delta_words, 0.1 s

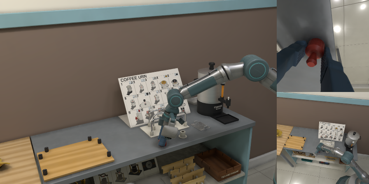R 90 708 1236, -26 97 1, -2 0 -100, 36. Base. Camera 1550, -1 33 94, 100 4 0

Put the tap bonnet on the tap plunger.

R left 1 up 8 near 1 close 10
